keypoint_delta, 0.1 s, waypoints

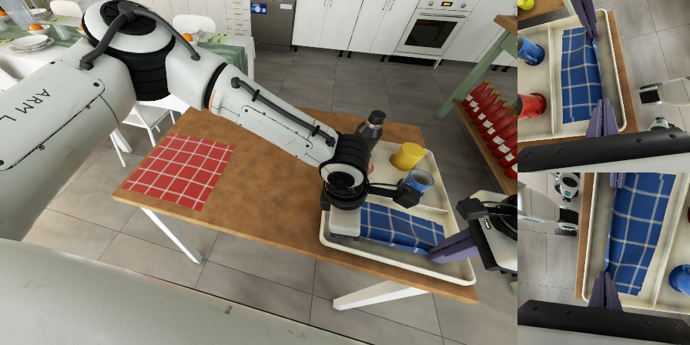R 401 456 125, 1 100 0, 30 0 96, 2. L 212 452 181, 35 94 -2, -29 9 -95, 2. Base. Head 14 52. Camera 480, 0 78 62, 100 0 0

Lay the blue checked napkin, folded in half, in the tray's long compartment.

R500499500497501483506501514 L500500500495501485505499515 B500500500 E501499
